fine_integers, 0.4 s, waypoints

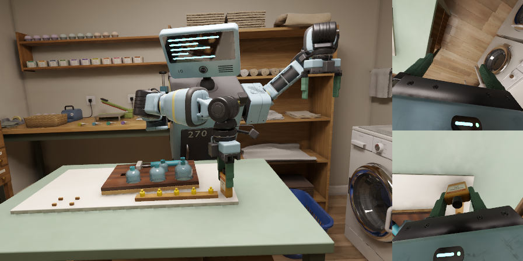R 633 -64 60, 0 0 -100, 100 9 0, 50. L 493 331 281, 0 0 -100, 0 100 0, 110. Base. Camera 1310 -259 344, -97 16 -19, 17 98 -4
63257,-6393,5987,-21200,-23173,-41,4958,49256,33150,28146,-13,31409,3,11000,0,0,0

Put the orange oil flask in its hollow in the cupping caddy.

63199,-6437,9830,-21195,-23172,-38,4365,49256,33151,28146,-14,31409,3,11000,-9,-11,-2
